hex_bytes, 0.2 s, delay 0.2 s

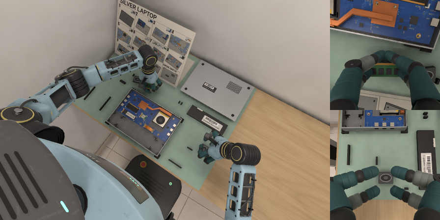R 122 800 128, -42 86 28, 56 0 83, 16, tips 19 -16 109, 19 16 109, -19 16 109, -19 -16 109. L -122 874 428, -8 98 -19, -92 0 40, 0, tips 19 6 130, 19 -6 131, -19 -31 131, -19 32 131. Base. Camera 916, -5 94 33, 100 5 0

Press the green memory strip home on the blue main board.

800800800800800800DC18008008008008008008008008008008008007FF8027F7800800800FFF800800800800800800800800800800800800800800800
